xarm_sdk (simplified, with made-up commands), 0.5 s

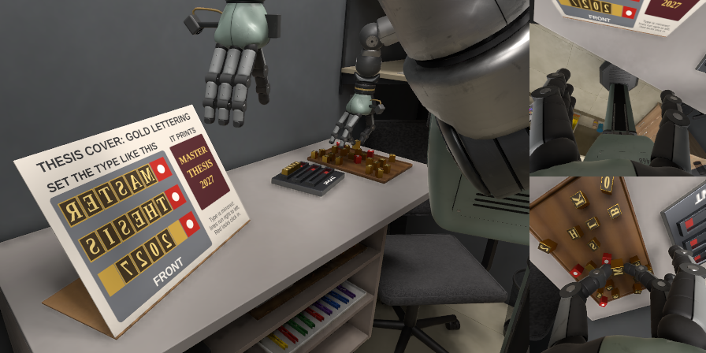R 327 -607 941, 3 4 -100, 66 75 5, 14, tips 0 -17 144, 23 78 145, 0 15 146, -23 81 144. L 408 51 1179, 0 0 -100, 0 -100 0, 126, tips 0 76 145, 23 -74 147, 0 -74 147, -23 -74 147. Base. Camera 147 613 1316, 35 -85 -39, -92 -38 1
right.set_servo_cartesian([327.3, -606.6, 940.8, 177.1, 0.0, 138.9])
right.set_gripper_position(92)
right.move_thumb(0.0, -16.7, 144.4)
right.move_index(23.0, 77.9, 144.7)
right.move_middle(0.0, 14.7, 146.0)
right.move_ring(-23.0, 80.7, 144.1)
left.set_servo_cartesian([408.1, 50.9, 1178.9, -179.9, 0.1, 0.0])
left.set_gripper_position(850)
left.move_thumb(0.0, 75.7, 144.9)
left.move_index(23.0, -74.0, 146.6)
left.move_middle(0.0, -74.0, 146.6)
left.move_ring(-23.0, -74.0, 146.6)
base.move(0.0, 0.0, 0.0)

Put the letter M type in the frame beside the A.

right.set_servo_cartesian([382.9, -555.6, 939.9, 176.7, -0.2, 182.7])
right.set_gripper_position(1)
right.move_thumb(0.0, -2.9, 138.6)
right.move_index(23.0, 77.5, 144.6)
right.move_middle(0.0, -6.0, 136.2)
right.move_ring(-23.0, 80.2, 144.4)
left.set_servo_cartesian([407.9, 51.0, 1179.0, -180.0, 0.1, 0.0])
base.move(0.0, 0.1, 0.0)
